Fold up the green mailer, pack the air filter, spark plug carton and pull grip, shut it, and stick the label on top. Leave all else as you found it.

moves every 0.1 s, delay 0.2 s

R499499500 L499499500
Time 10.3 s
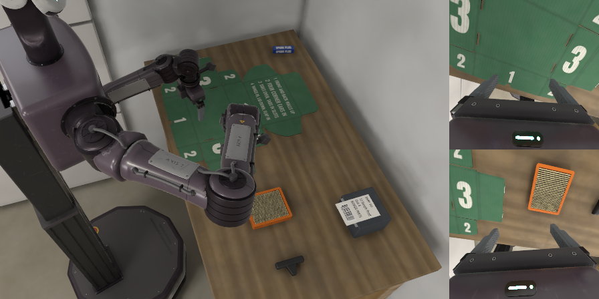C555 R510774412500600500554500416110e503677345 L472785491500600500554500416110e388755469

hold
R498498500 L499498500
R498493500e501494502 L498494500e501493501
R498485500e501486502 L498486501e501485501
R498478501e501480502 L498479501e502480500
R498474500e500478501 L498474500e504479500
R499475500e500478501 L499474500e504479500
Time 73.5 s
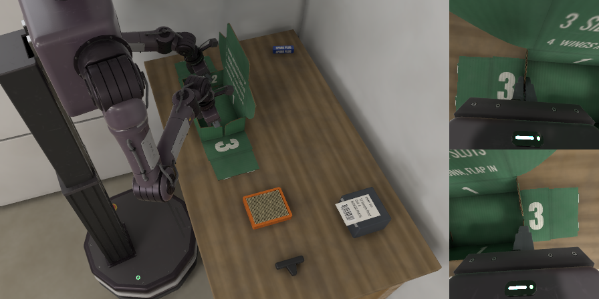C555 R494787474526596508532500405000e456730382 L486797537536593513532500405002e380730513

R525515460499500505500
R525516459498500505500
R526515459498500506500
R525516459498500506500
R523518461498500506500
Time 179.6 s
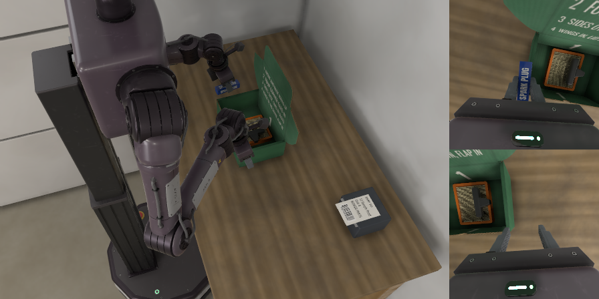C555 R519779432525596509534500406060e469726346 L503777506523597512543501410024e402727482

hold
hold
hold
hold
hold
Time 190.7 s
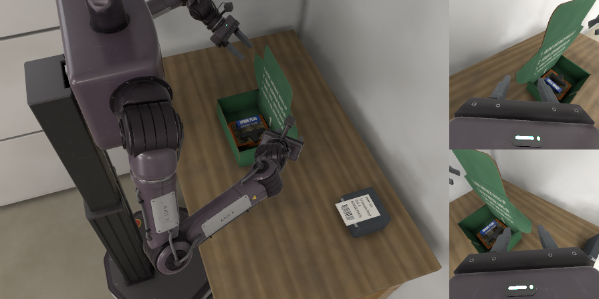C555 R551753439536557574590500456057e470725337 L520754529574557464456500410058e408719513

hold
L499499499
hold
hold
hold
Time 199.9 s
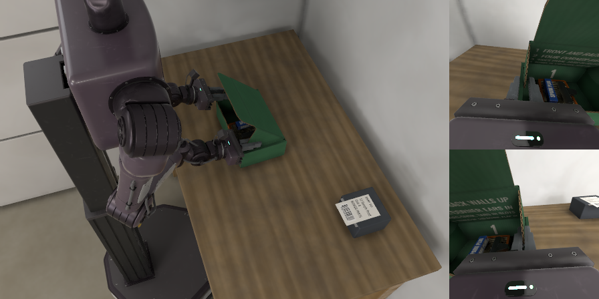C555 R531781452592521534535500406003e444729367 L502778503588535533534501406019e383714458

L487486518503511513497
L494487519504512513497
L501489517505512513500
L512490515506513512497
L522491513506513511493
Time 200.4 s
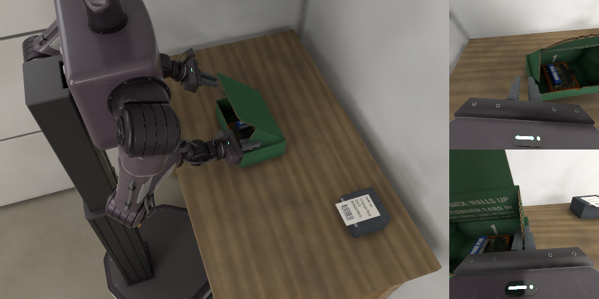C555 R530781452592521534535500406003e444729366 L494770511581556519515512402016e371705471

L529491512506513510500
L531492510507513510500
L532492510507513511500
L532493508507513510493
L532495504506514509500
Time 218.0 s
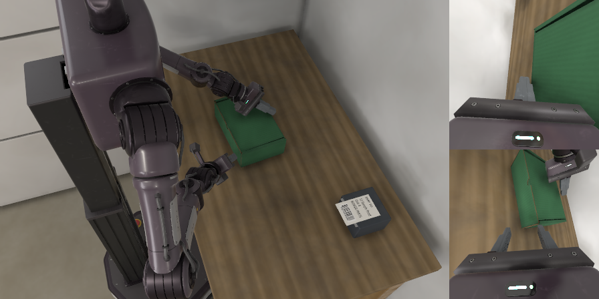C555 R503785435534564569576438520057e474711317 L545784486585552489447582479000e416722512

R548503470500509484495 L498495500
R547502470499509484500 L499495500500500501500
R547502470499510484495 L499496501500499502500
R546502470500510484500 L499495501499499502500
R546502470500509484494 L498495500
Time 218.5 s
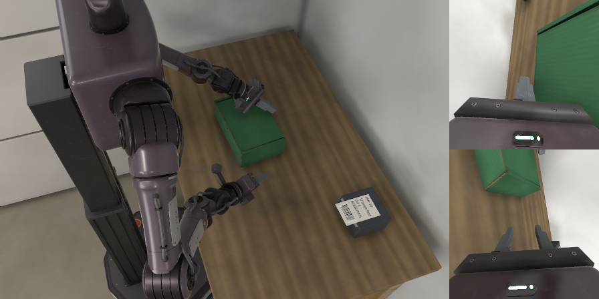C555 R533787417566547559553416508047e474711317 L544781486583554488445581478000e416721514

R546502470499509484500 L498495500500500501500
R546501469499509484496 L498496500500500501500
R545501470500509484500 L499496501499500501500
R545501469500510484494 L499495501499500501500
R545501469499510485500 L499495500499500501500
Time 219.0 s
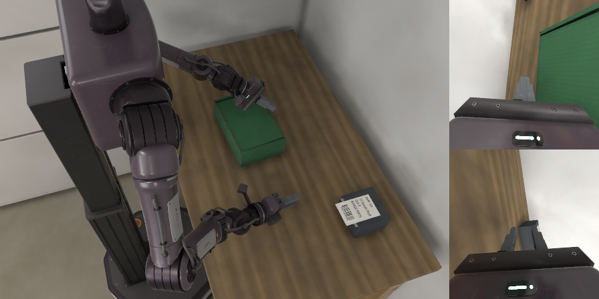C555 R559788401586524546526403502032e474717325 L544779486582556488443579477000e415720515

R542501472499509486500 L498496500
R524500483500505491500 L498497500500499501500
R506500494500502497500
L499499499500500500500
hold
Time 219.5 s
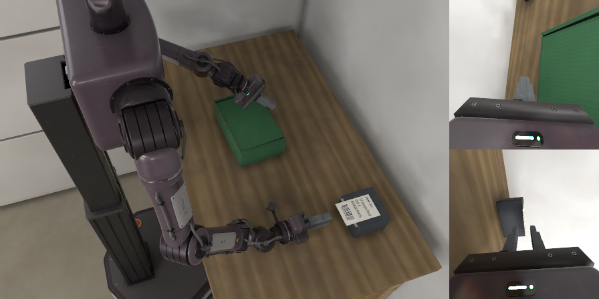C555 R581789387595501532501400500026e479726342 L544777487581557488442577476000e415720515

L499499500
hold
L500499501
L499499502
hold
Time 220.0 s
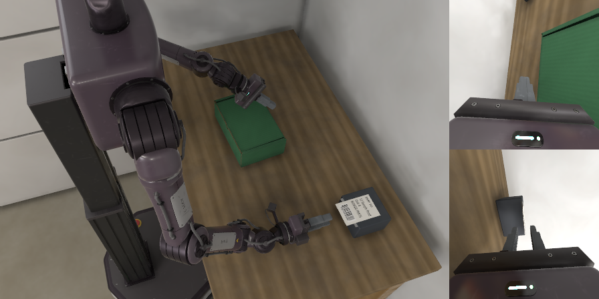C555 R581789387595500531500400500026e479726342 L544777487581558488441577475000e415720515

R499499500
hold
hold
hold
hold
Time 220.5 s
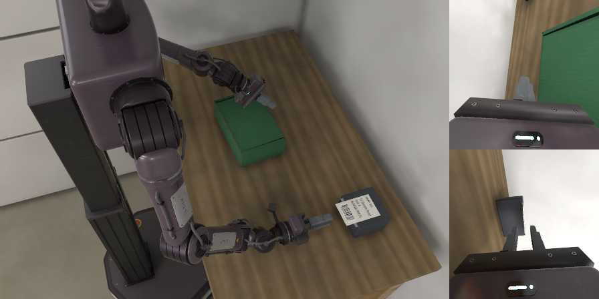C555 R582789387595500531500400500026e479726342 L544777487581558488441577475000e415720516

hold
hold
hold
R514499505
R529499510
R531498510
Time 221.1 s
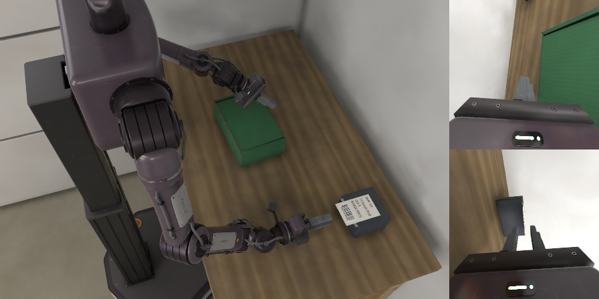C555 R582789387595500531500400500026e479726342 L544777487581558488441577475000e415720516

R523499508
R512499504
hold
hold
R498499500500500500475
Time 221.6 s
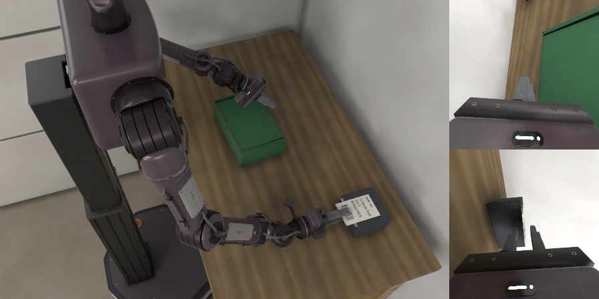C555 R595789391595500531500400500026e487727351 L544777487581558488441577475000e415720516

hold
hold
hold
hold
hold
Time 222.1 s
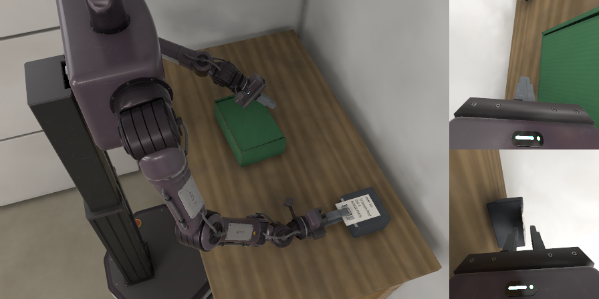C555 R595789391595500531500400500025e487727351 L544777487581558488441577475000e415720516

hold
hold
hold
hold
hold
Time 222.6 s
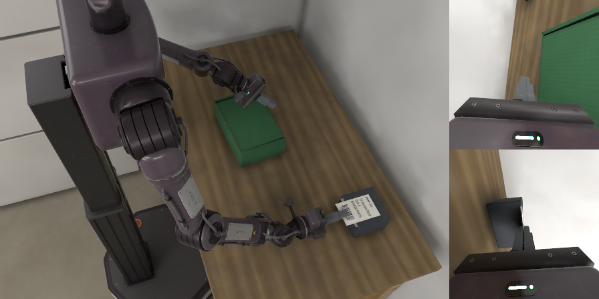C555 R595789391595500531500400500000e487727351 L544777487581558488441577475000e415720516

hold
hold
hold
hold
hold
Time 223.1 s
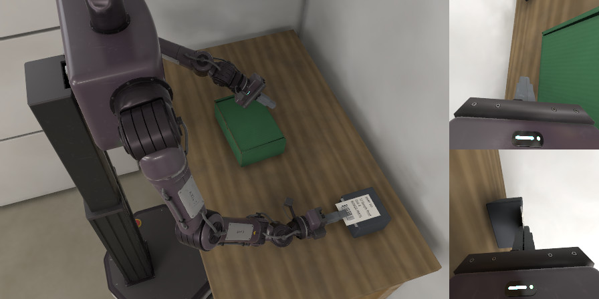C555 R595789391595500531500400500000e487727351 L544777487581558488441577475000e415720516

hold
hold
R499493499
R499485499 L500499499499499500500
R498475499 L503498494496495503500
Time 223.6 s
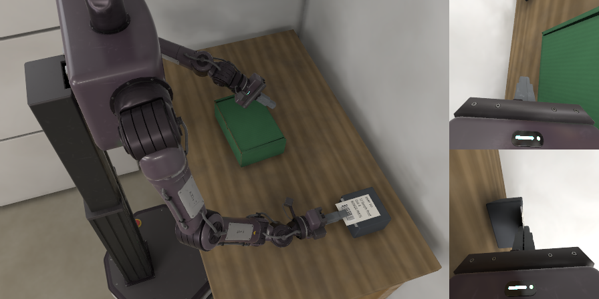C555 R595789391595500531500400500000e487727351 L544777487581558488441577475000e415720516

R495470499 L506498490492491506510
R492470504500500500500e498488474 L508497488489489508507
R487475510500501500500e497491481 L509498488489488508508
R479483520500502500500 L509498489489488508500
R471491528500503501500 L508497489489489508509
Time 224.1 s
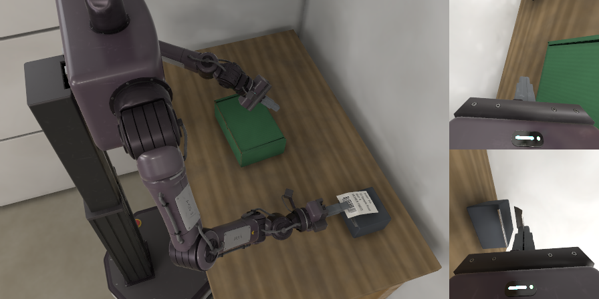C555 R593776392595501531501400500000e485723337 L547776484577563490439569460000e418723511

R467493532500504501500 L507497489490489508500
R468494532499504500500 L507498489490488508500
R468494531499503500500 L508497488489488508500
R468495530500503501500 L508497487489489508504
R469495530500504501500 L508498488490489507500
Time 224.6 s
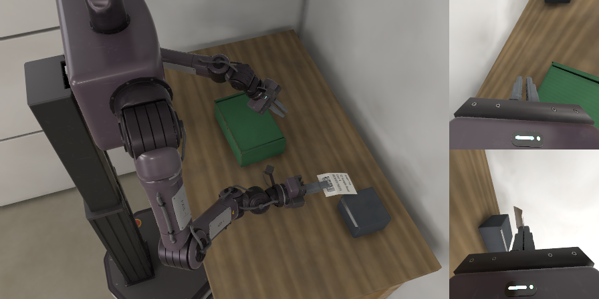C555 R576771408597503525502400501000e478725338 L552775477568573493443547432008e426728501

R469495531500504501500 L508498488490488507500
R468494532500503501500 L508497488489488508500
R468494531500503501500 L508497488489489508504
R468495530500504501500 L508497487490489508500
R468495530500504500500 L507497487490489508500
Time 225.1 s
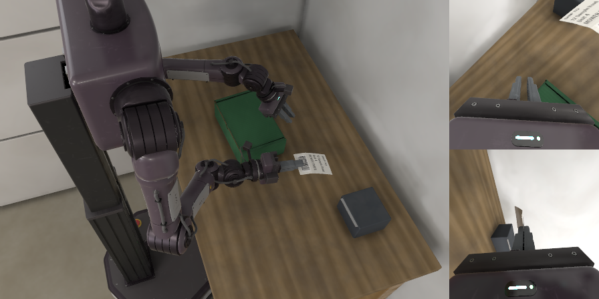C555 R559768425598505519505400501000e469730349 L557774470558581491455523414016e435732488

R468494531500503500500e476503534 L508496488490488507500
R470495529500503501500e468500534 L507497488490489507500
R481497517e478499523 L503498492494494504500
L500499497498498501503
hold
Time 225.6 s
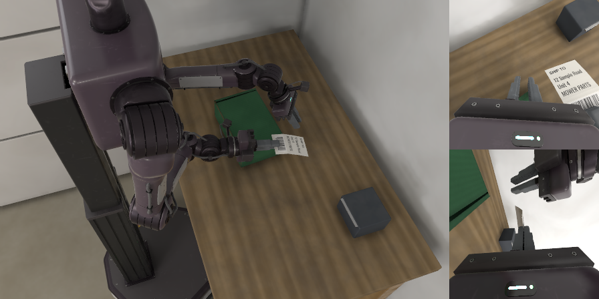C555 R543766440599507512507400501000e456732365 L562773464549586486472500404016e445731475

R500500499500500500500 L500499499
hold
R499499500
hold
hold
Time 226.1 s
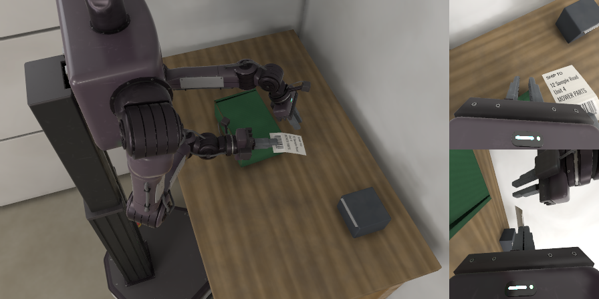C555 R542766441599507512507400501000e454732367 L562773463549586486473500404019e445731474

hold
hold
hold
hold
L499499499
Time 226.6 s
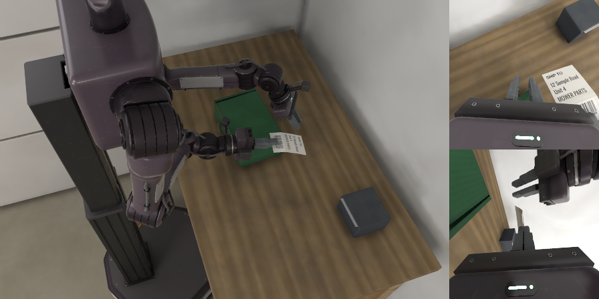C555 R542766441599507512507400501000e454732367 L562773463549586486473500404019e445731474

hold
hold
hold
hold
hold
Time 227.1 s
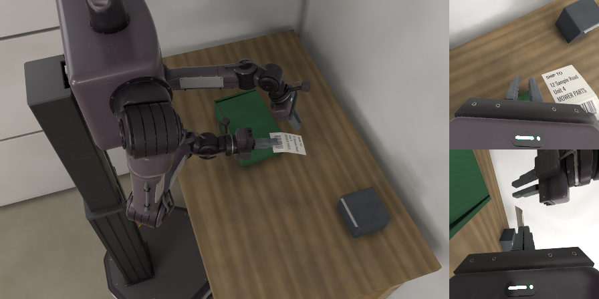C555 R542766441599507512507400501000e454732367 L562773463549586486473500404019e445731474

hold
B499501503
B494505515
B486511532
L496499501500500500500 B479517548
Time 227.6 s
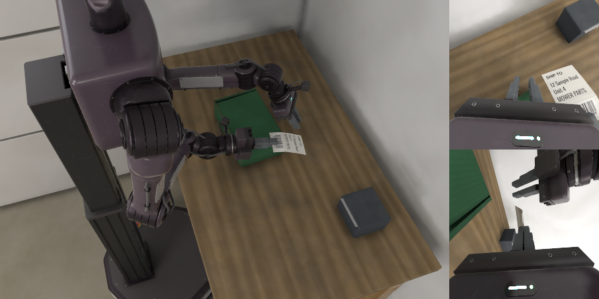C555 R542766442599507513507400501000e454732367 L562773464549586486474500404019e445731474

B475521558
B474521560
B477519554
B483514542
B490508524
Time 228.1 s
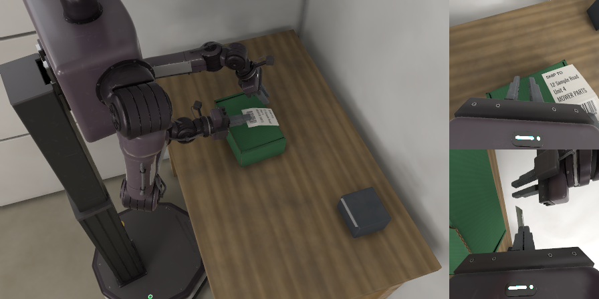C555 R519765468594507532506400503000e449731376 L534773494551586496493500400019e421731480

hold
hold
hold
hold
hold
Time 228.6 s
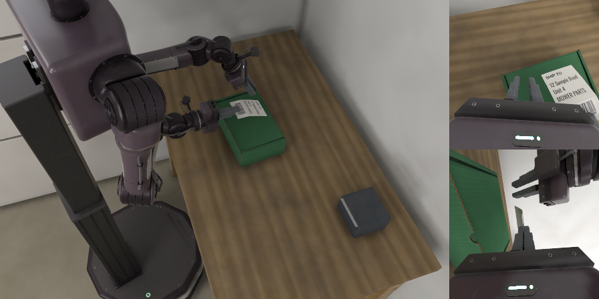C555 R513766474592507538507400503000e447732380 L526773501551586499499500400019e410731481

hold
hold
hold
hold
hold
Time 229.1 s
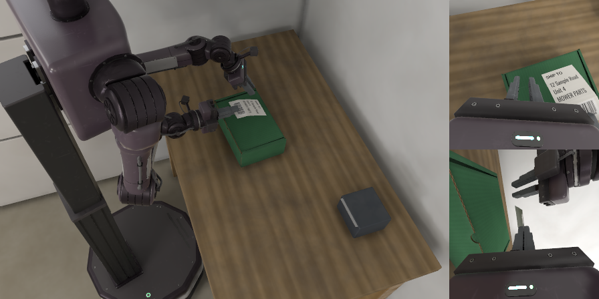C555 R512766474592507538506400503000e446732380 L525773501551586499499500400019e410731481

hold
R498499499 L498499499
hold
hold
hold
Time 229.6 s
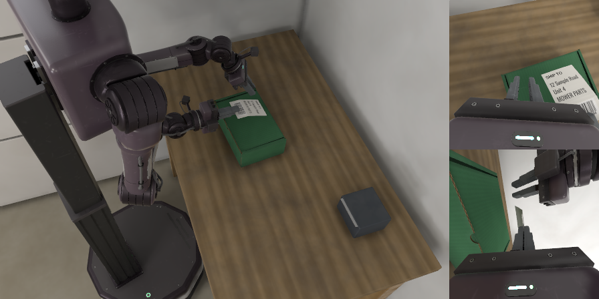C555 R512766474592507538507400503000e446732380 L525773501551586499499500400019e410731481

hold
hold
hold
R500511501499500503500 L504504488500497503500
R501524502498500505500 L509509477500494505500
